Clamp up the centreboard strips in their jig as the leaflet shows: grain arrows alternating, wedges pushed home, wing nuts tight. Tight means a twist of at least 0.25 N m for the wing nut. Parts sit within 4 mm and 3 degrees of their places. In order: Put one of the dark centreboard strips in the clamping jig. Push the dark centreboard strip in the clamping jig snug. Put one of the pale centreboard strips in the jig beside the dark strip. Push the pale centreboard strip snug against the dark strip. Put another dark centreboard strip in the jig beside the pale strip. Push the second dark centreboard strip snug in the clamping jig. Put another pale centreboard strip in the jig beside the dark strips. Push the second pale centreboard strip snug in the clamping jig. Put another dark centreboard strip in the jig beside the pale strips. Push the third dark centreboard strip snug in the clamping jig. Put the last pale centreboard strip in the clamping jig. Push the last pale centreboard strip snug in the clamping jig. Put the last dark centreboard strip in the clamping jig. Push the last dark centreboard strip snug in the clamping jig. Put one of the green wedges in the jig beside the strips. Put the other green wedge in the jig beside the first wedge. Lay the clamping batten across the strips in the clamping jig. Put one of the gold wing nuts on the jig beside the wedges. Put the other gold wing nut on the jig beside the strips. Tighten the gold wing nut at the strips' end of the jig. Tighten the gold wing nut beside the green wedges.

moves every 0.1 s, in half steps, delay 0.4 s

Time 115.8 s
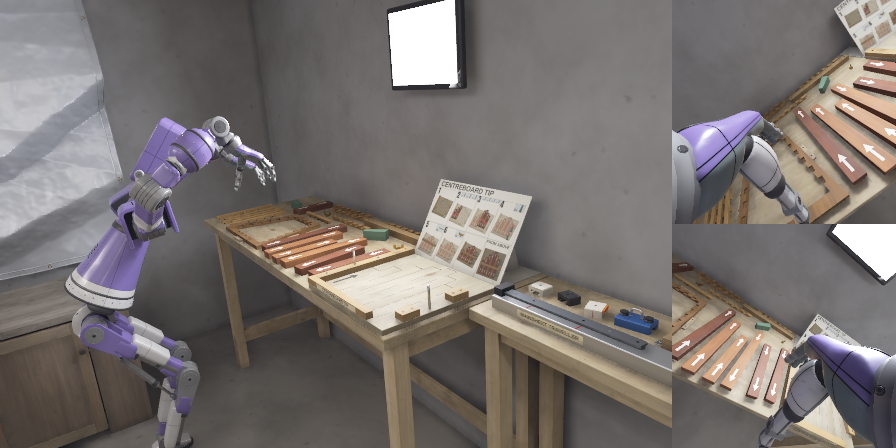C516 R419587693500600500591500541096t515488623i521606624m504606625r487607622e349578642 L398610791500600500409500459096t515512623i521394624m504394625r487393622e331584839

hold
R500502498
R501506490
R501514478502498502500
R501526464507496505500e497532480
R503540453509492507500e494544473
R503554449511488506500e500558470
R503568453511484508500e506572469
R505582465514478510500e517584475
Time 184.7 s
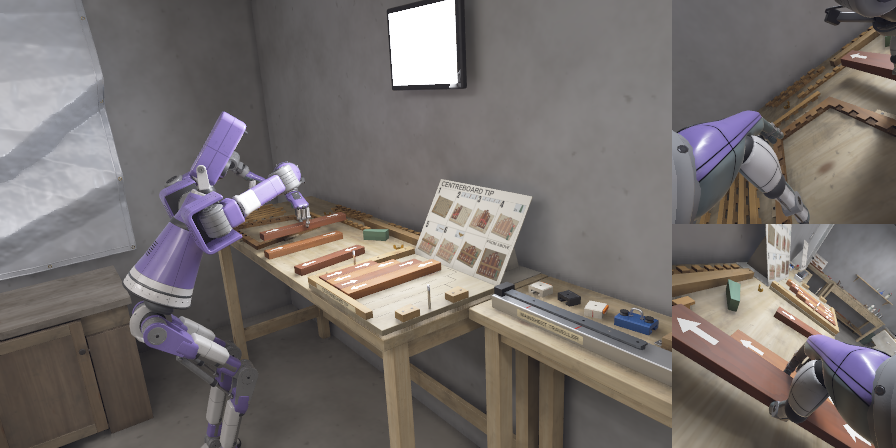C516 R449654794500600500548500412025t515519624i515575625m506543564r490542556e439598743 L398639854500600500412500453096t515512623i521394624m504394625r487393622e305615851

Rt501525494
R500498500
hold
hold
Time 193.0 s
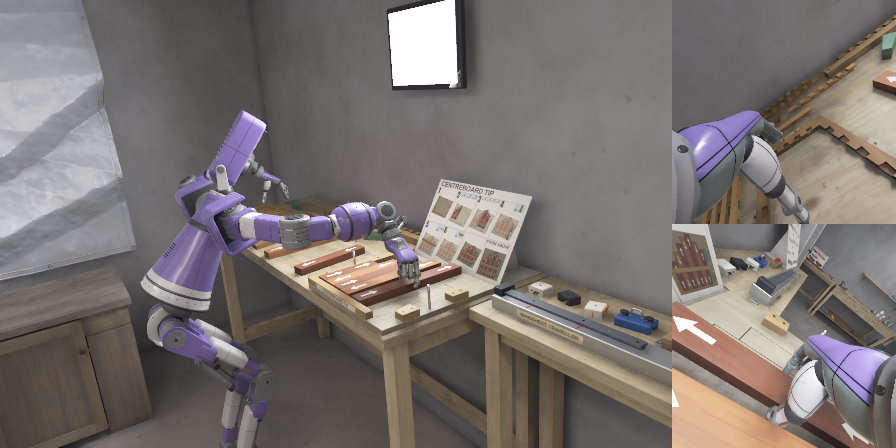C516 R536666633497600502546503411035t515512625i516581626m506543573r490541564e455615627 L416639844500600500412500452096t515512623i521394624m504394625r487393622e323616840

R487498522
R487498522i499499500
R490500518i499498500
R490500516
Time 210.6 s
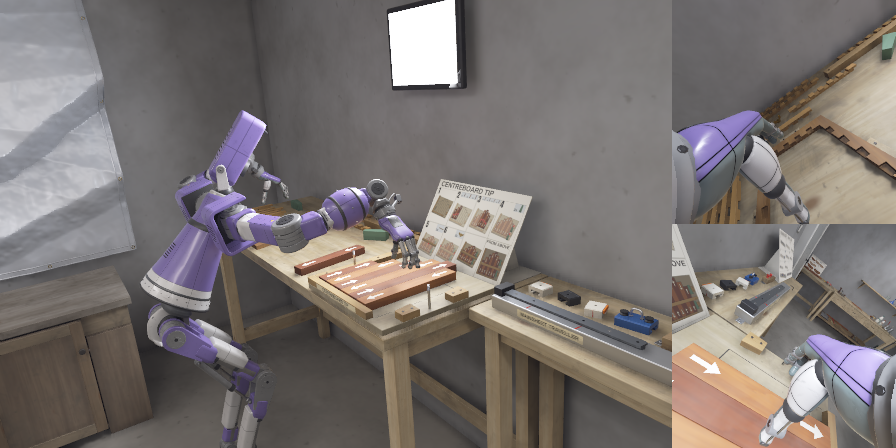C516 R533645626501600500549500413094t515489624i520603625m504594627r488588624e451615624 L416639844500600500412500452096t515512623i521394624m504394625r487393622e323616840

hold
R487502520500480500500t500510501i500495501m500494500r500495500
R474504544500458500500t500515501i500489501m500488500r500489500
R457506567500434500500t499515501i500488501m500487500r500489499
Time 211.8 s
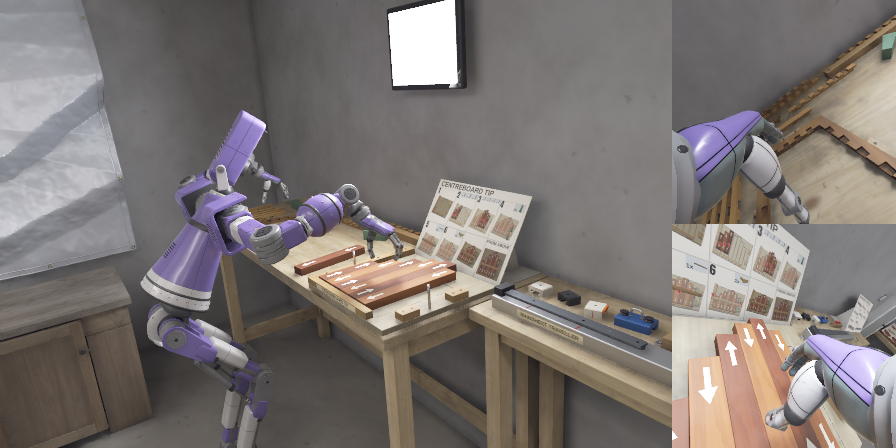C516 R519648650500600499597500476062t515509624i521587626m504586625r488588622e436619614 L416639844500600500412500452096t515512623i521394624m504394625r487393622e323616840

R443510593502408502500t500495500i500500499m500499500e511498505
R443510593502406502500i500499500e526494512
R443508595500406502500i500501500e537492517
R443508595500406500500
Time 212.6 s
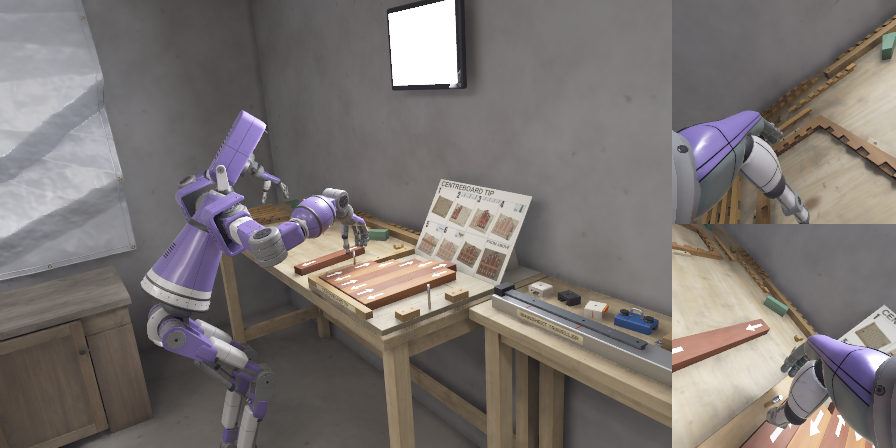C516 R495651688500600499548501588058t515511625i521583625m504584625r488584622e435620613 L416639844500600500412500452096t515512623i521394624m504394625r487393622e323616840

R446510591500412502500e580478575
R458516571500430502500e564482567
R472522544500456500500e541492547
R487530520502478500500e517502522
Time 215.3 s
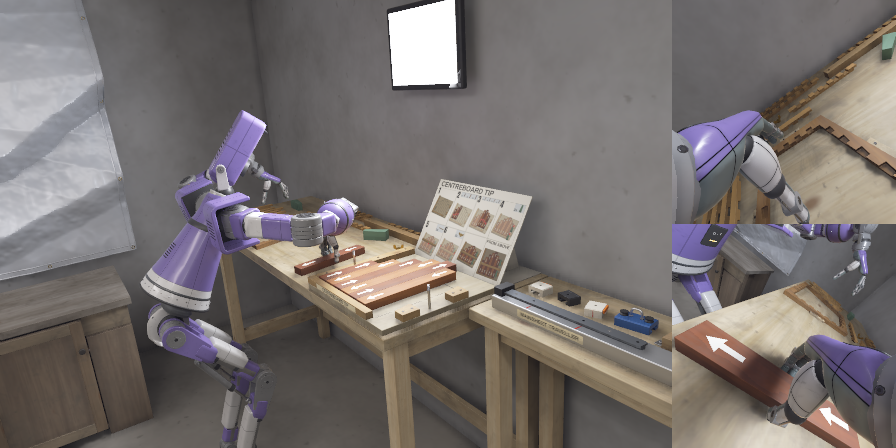C516 R476671719500600500442500582049t515515625i521578625m504579625r488579622e463617635 L416639844500600500412500452096t515512623i521394624m504394625r487393622e323615840

Rt502528492
Rt502530492i499481496m500490498
Ri500481496
Rt501529492
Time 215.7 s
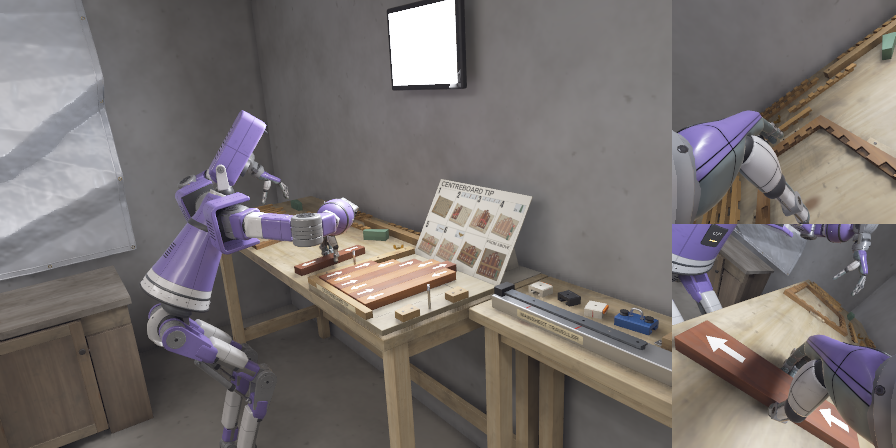C516 R476671719500600500442500582042t515518624i521575625m504576625r487575622e463617635 L416639844500600500412500452096t515512623i521394624m504394625r487393622e323615840

Ri500482496
R500484500t501528492i500483496
R500456500
R500420500t500527493i500484497m501492498
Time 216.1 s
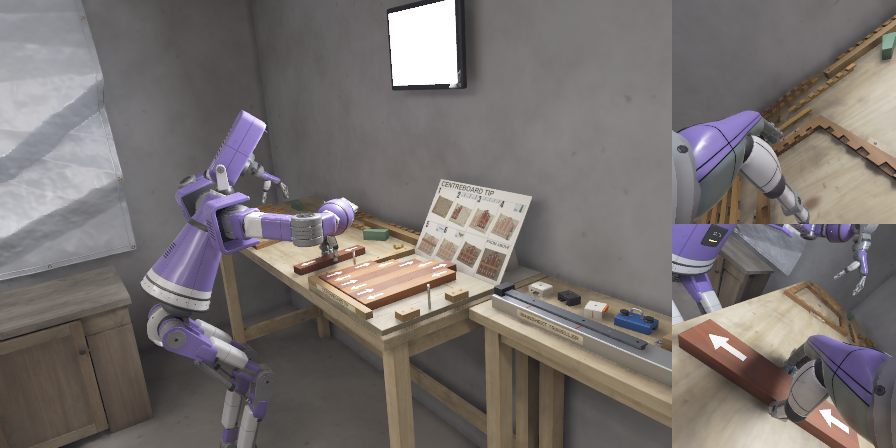C516 R476671720500600500442500582041t516519624i521575625m504575625r487575622e463617635 L416639844500600500412500452096t515512623i521394624m504394625r487393622e323615840

R500388500t500526493e501466504 Le500500502
R502382498500502500500e498462502
R505402491500506500500i499485497
R513436476498520502500
R524464458500536502500t500525494
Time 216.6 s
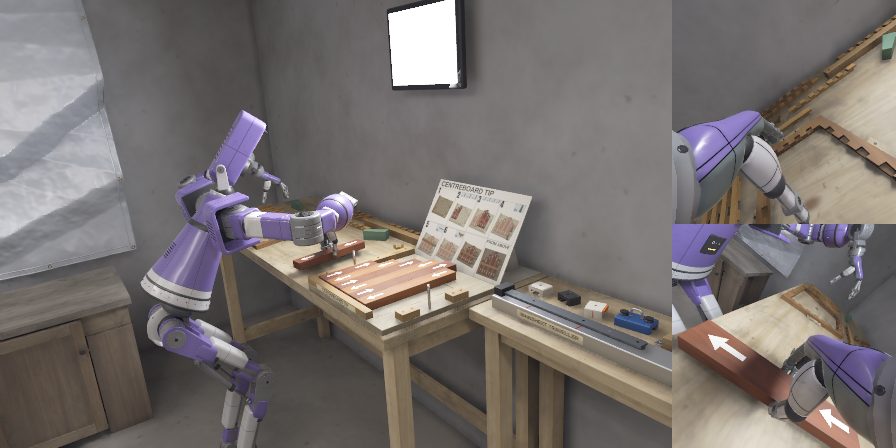C516 R476663719500600500442500582041t516519624i521575625m504575625r487575622e462615635 L416639844500600500412500452096t515512623i521394624m504394625r487393622e323615840

R534484439500550500500
R540496426500562500500
R543500419500566500500
R545498419500568500500
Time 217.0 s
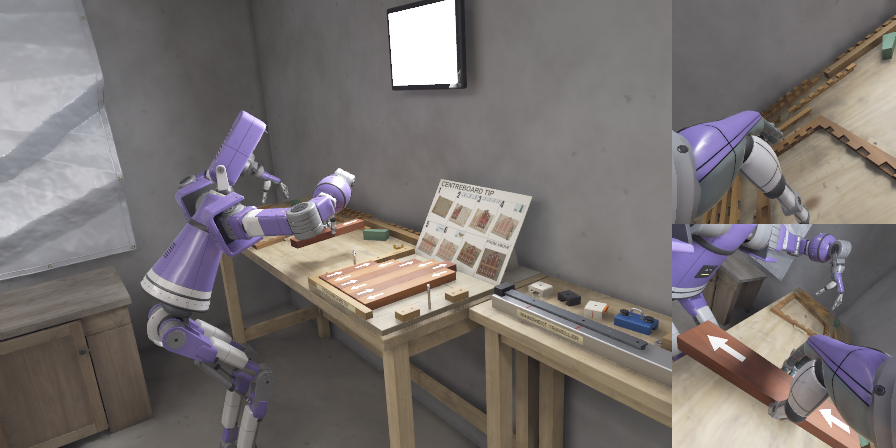C516 R477643717500600500447500585041t516519624i521575626m504575625r487575622e461610634 L416639845500600500412500452096t515512623i521394624m504394625r487393622e323616840

R547498418500568500500
R545498421500568500500
R545500419498568500500
R545500417498568500500
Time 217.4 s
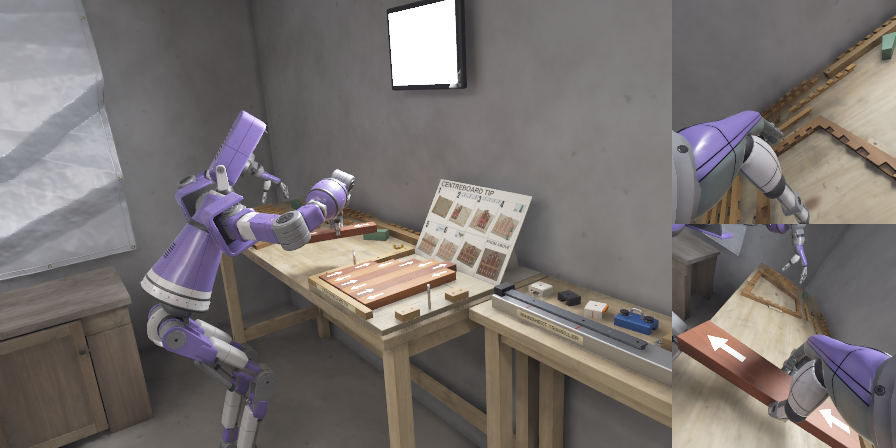C516 R484641703500600500485500599041t516518625i521575625m504575625r487575622e450614623 L416639844500600500412500452096t515512623i521394624m504394625r487393622e323616840

R543498419498566498500e463520481 Le498500500
R545498419500568498500
R547498418500570498500t499525494m500493498r501496499
R547500418500568500500
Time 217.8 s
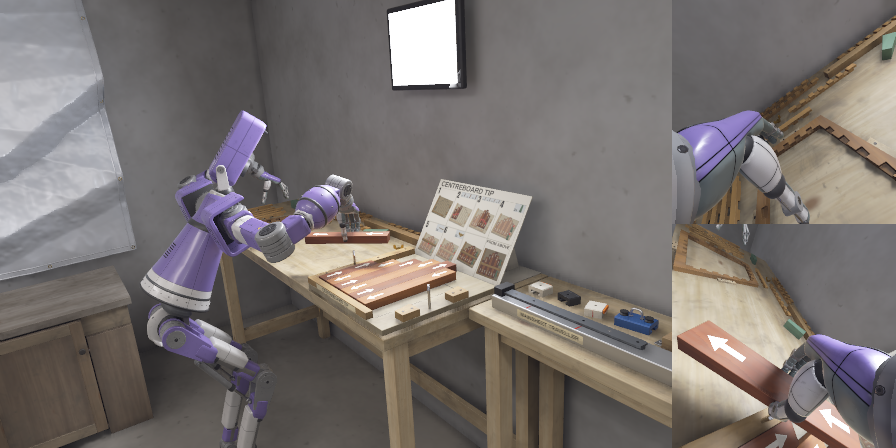C516 R494641686499600500534500594041t516518625i521575625m504575625r487575622e439618615 L416639844500600500412500452096t515512623i521394624m504394625r487393622e323616840

R545498421498566500500
R545498421498566500500
R545500419498568500500e500502502
R545498421500568498500i500486497e509502505
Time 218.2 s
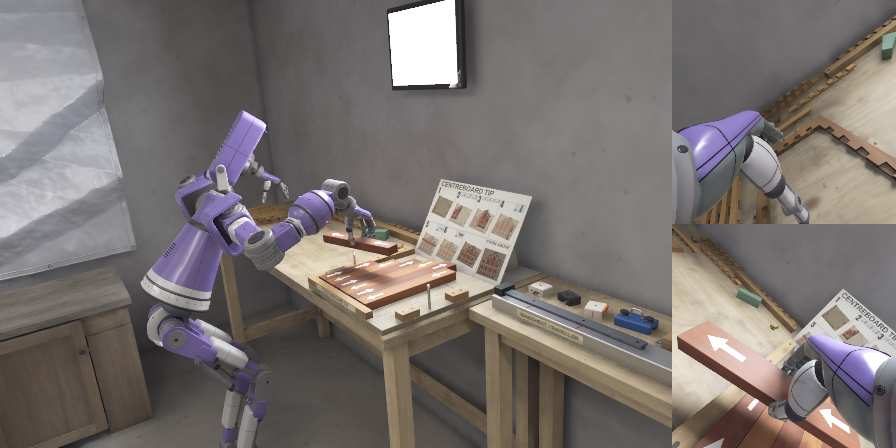C516 R503641669500600500574500567041t515518625i521575625m504575625r487575622e431622612 L416639844500600500412500452096t515512623i521394624m504394625r487393622e323616840

R545498421498568498500
R547498420498568500500
R545500421498568500500
R547500418498568500500
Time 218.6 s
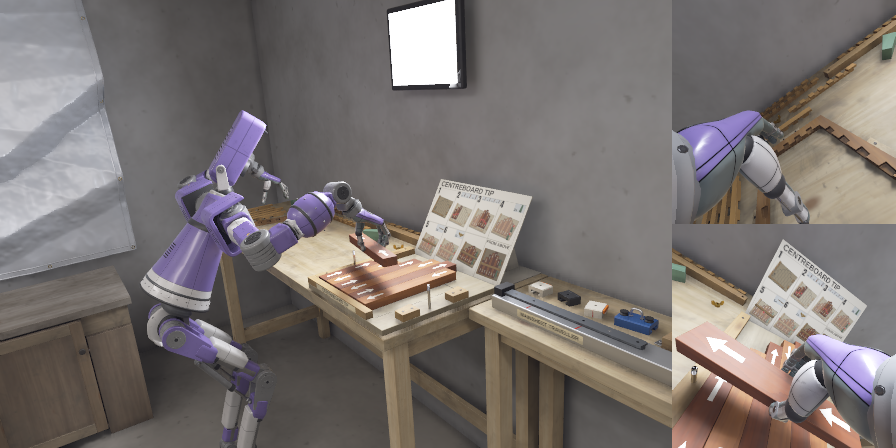C516 R512642653499600500597501525041t515518625i521574625m504575625r488575622e430622611 L416639844500600500412500452096t515512623i521394624m504394625r487393622e323616840

R545498421498568500500
R547498420498568500500
R545498423498566500500
R545500423498566500500
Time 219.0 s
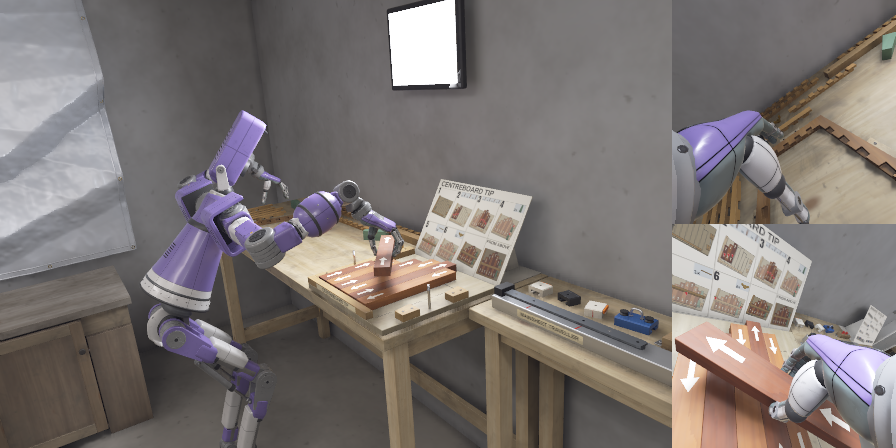C516 R522641636499600501597501477041t515518625i521574625m504575625r488575622e434620613 L416639844500600500412500452096t515512623i521394624m504394625r487393622e323616840

R541508431498560500500
R529520451498544498500
R518540471498526498500
R508558489498512500500
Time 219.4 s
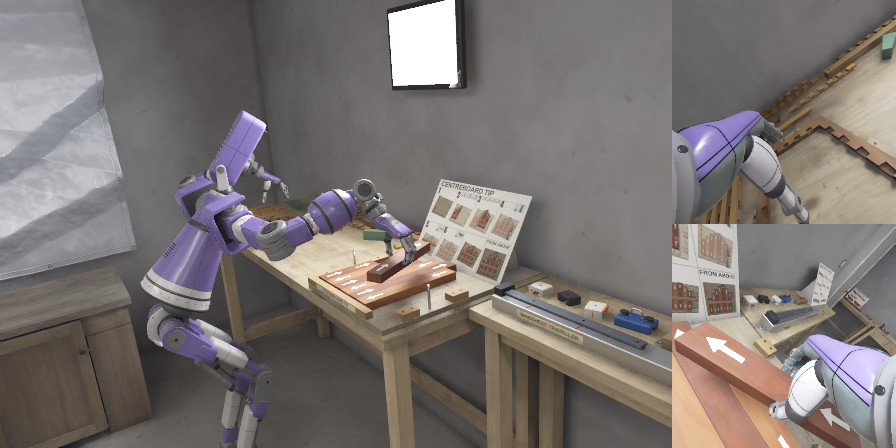C516 R531641619499600501575501434041t515518625i521574625m504575625r488575622e442617617 L416639844500600500412500452096t515512623i521394624m504394625r487393622e323616840

R504562497
R502552500
R500534500
hold
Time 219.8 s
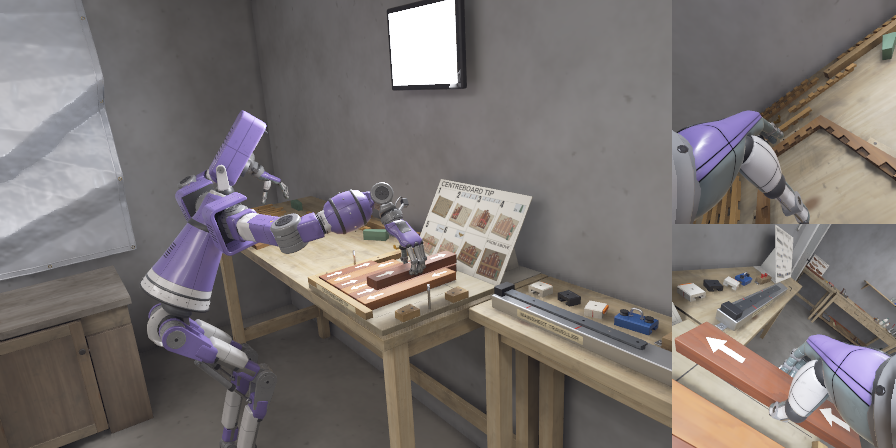C516 R537646608500600501550501413041t515518625i521574625m504575625r488575622e451615623 L416639844500600500412500452096t515512623i521394624m504394625r487393622e323616840

R500502502
R500498502
hold
R500506500
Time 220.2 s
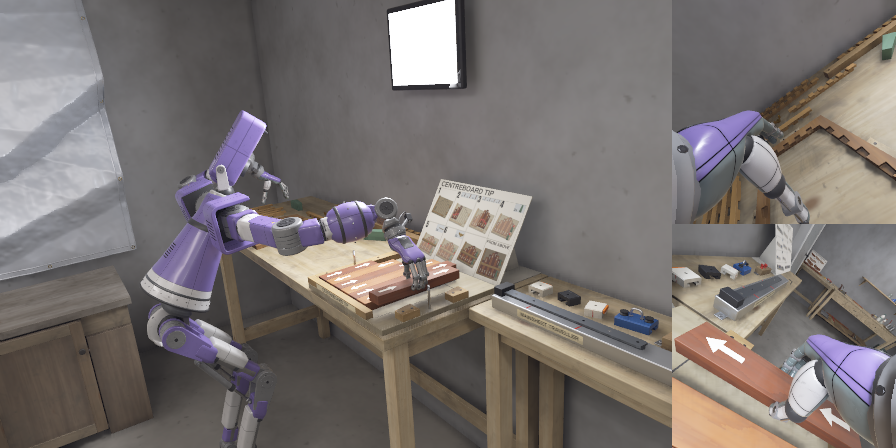C516 R538657607499600500548501412041t515518625i521574625m504575625r488575622e450617623 L416639844500600500412500452096t515512623i521394624m504394625r487393622e323616840

R500520498502500500500
R500532498504500499500
R498536498t501525494r500497499
R500532500
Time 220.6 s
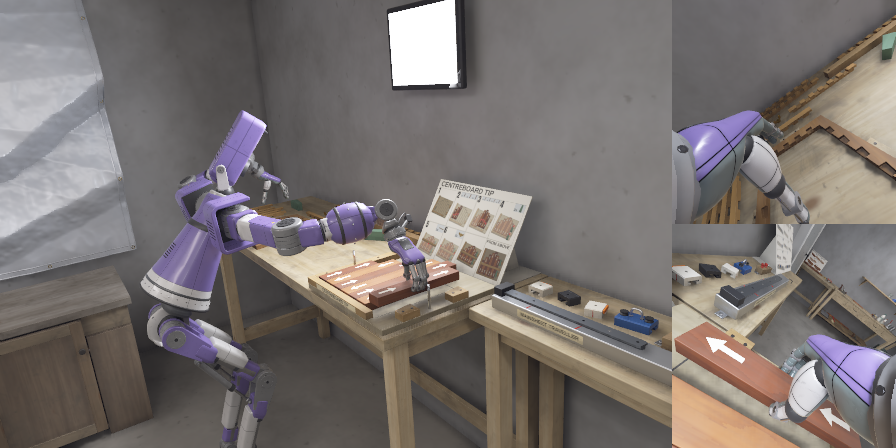C516 R538657607500600500548501412041t515518625i521574625m504575625r488575622e450617623 L416639844500600500412500452096t515512623i521394624m504394625r487393622e323616840

R500524500
R498516500
R494508499
R493502497
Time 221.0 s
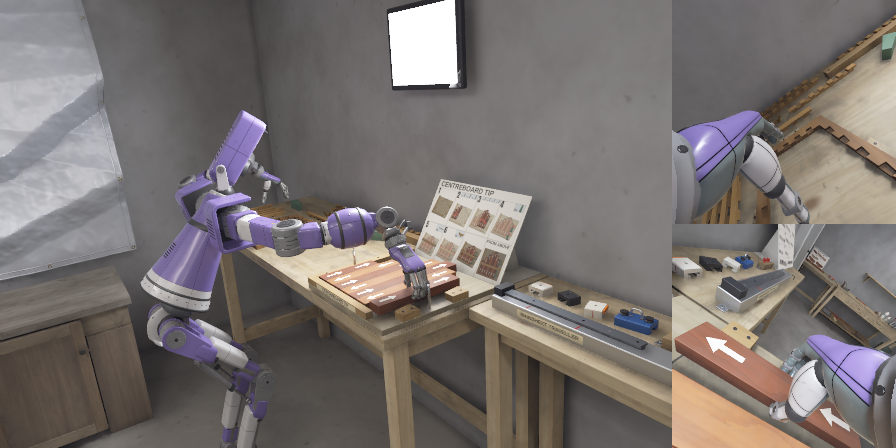C516 R537664607500600502548502412041t515518625i521574625m504575625r488575621e450618622 L416639844500600500412500452096t515512623i521394624m504394625r487393622e323616840

hold
Rt501526494r500497500
hold
hold
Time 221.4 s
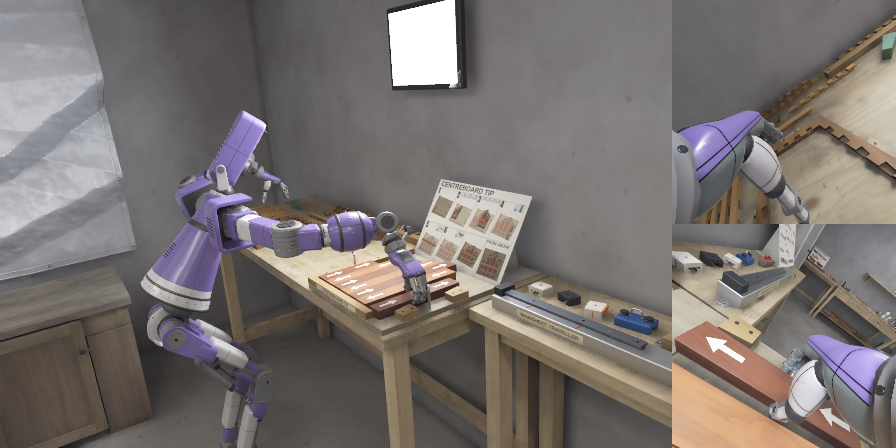C516 R537666607500600502548502413041t515518625i521574625m504575625r488575621e449618622 L416639844500600500412500452096t515512623i521394624m504394625r487393622e323616840

Rt501513498i500493499m500497500r500498500
Rt500501500i500500501m500499500r500500499
Rt500499500i500501500m500501500r500501500
Rt500499500i500502500m500502500r500502500
R500502500t500499500i500502500m500503500r500503500
Rt500498500i500503500m500503500r500503500
Rt500494500i500505500m500505500r500505500
Rt500496500m500503500r500503500
hold
Rr500501500
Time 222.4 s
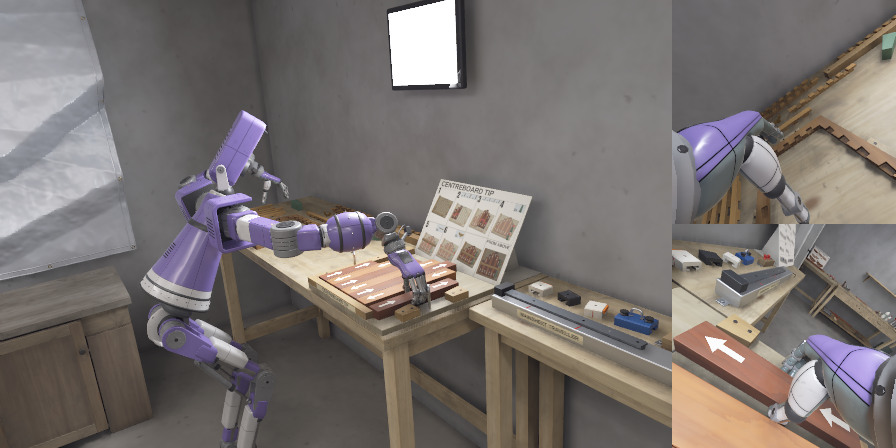C516 R537667607500600502548502412046t515515625i521577626m504577625r488577621e449618622 L416639844500600500412500452096t515512623i521394624m504394625r487393622e323616840

R500496502506500501500t500498499
R500492500513500506500t500497499
R502488498520500511500
R502486498522500513500
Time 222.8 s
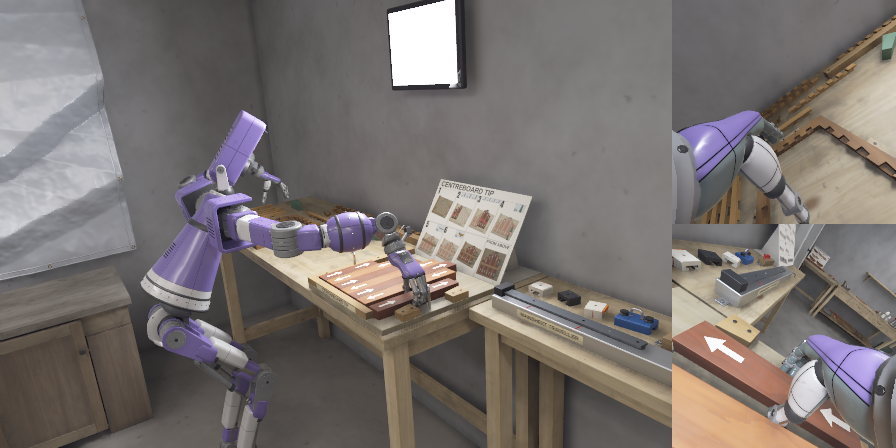C516 R537667606500600502548502412053t515513625i521581626m504581625r488581621e449618622 L416639844500600500412500452096t515512623i521394624m504394625r487393622e323616840

R498488502518500512500
R492494513t500500501
R487498520504500501500t500501501
R486500518
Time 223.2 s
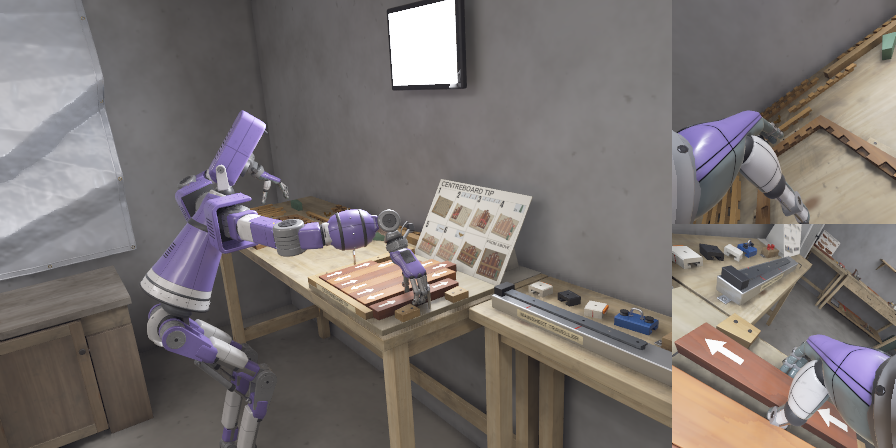C516 R537665607495599512548513413054t515512624i521581626m504581625r487582621e451618623 L416639844500600500412500452096t515512623i521394624m504394625r487393622e323616840

R490500514t500501500
R494500513
R494500511
hold
